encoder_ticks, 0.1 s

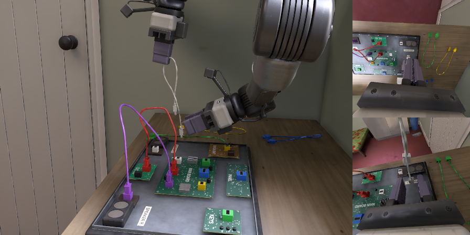R joints -11 0 -38 72 61 -76 66, 110 94 93, -54 73 -43, 80 60 1, 30. L joints 43 32 -127 139 -153 94 -116, 69 158 256, -9 15 -99, 86 51 0, 1. Torso joints 615. Base. Camera -476 -478 344, 66 70 -27, 73 -68 1
1928,2048,1618,2863,2747,1187,2804,30,2540,2411,598,3629,308,3115,725,1,615,0,0,2048

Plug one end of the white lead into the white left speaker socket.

1918,2034,1609,2857,2734,1206,2806,30,2540,2411,598,3629,308,3114,725,0,615,0,0,2048
